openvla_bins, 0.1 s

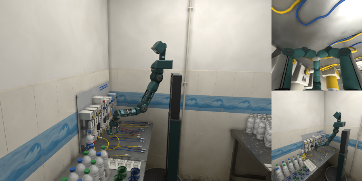R -243 435 1682, -22 97 5, 35 12 -93, 11, tips 0 -11 136, 10 6 135, -17 10 137. Base. Camera 849, 1 -98 -20

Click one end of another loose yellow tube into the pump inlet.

119 129 131 133 114 125 1 128 128 128 128 128 128 128 128 128 128 128 128
